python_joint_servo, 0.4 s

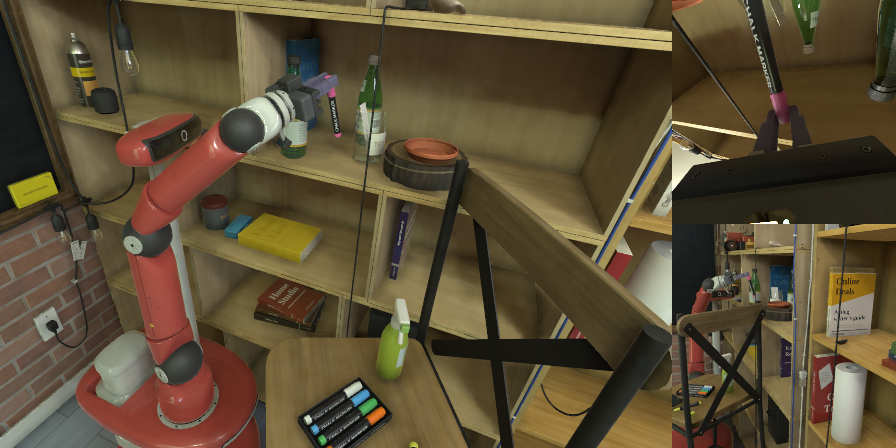R joints 11 -11 21 59 86 53 129, 326 280 1322, 34 89 30, -93 36 0, 17. Torso joints 183. Camera 643 -464 1466, -30 80 -52, 92 38 6
arm.servo_j([0.191, -0.199, 0.373, 1.026, 1.495, 0.917, 2.258])
arm.gripper.move(0.017)
torso.move(0.183)

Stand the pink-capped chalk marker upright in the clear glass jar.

arm.servo_j([0.066, -0.006, 0.657, 0.841, 1.323, 0.547, 2.182])
arm.gripper.move(0.000)
